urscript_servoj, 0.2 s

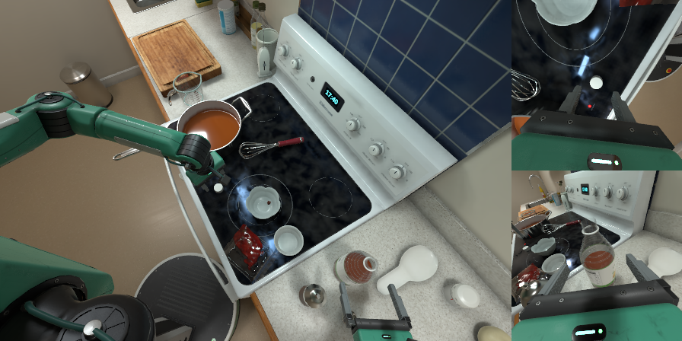R joints 52 111 -123 101 -124 -52 15, 269 -647 145, 90 23 -38, 24 -97 -1, 110. L joints 67 0 -97 87 -116 80 148, 470 -151 82, 6 -4 -100, -84 54 -7, 60. Torso joints 862. Camera 189 -406 823, 43 16 -89, 28 -96 -3
servoj([0.9086, 1.9405, -2.1493, 1.7698, -2.1625, -0.8994, 0.2555]) # right
rq_move(0) # right
servoj([1.1771, -0.0046, -1.6902, 1.5215, -2.0208, 1.3970, 2.5794]) # left
rq_move(117) # left
set_torso([0.862])

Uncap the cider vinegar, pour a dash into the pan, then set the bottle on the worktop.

servoj([0.7722, 2.0708, -1.9795, 1.8624, -2.2722, -0.7774, 0.3818]) # right
servoj([1.2050, 0.0790, -1.6704, 1.7092, -2.1134, 1.3690, 2.6806]) # left
